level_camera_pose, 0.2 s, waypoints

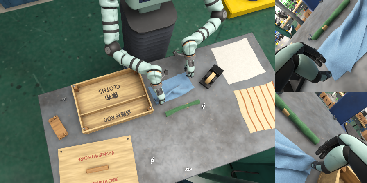R 143 1178 342, 0 100 0, 35 -1 -94, 17, tips 13 24 104, 18 55 106, 4 54 105. L 320 1195 513, 0 100 -1, -35 1 94, 22, tips 13 -22 104, 18 -56 105, 4 -57 105. Base. Camera 2091, 1 95 31, 100 -1 0
R536795335500600500535499406017t500500500i500500500m500500500 L580799378500600499465501594022t500500500i500500500m500500500 B500500500

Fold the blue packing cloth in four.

R535792337500600500535500406023t500498500i499503499m500503500 L580799378500600499464501593022t500499500
